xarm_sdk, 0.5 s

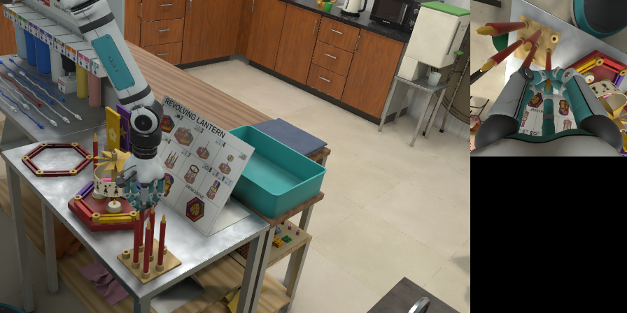R 391 -409 970, 0 0 -100, 59 81 -1, 8, tips 0 -12 146, 11 -4 146, 7 9 146, -7 10 146, -12 -4 146. Base. Camera -258 -1159 1715, 70 51 -50, 65 -75 14
arm.set_servo_cartesian([390.6, -408.9, 969.7, -179.7, 0.0, 143.8])
arm.set_gripper_position(42)
arm.move_thumb(0.0, -12.1, 145.8)
arm.move_index(10.9, -3.5, 146.2)
arm.move_middle(6.6, 9.3, 145.9)
arm.move_ring(-7.4, 9.5, 146.1)
arm.move_little(-11.9, -4.0, 145.7)
base.move(0.0, 0.0, 0.0)

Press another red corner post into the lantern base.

arm.set_servo_cartesian([400.2, -397.6, 998.3, -179.7, 0.0, 143.8])
arm.set_gripper_position(23)
arm.move_thumb(0.0, 4.8, 135.4)
arm.move_index(-13.2, 4.0, 128.8)
arm.move_middle(-7.3, -9.7, 129.9)
arm.move_ring(7.9, -10.7, 128.9)
arm.move_little(10.4, 3.6, 129.4)
